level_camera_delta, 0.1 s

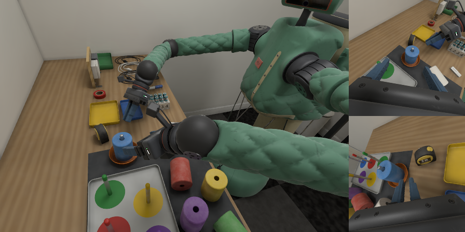R -152 493 529, -33 69 -64, -65 32 69, 13. L -64 397 330, -63 65 43, 65 13 75, 90. Camera 592, 5 66 75, 100 -8 0

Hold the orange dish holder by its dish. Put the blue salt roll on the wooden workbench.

R500500500500500500500 L475531520502512491500
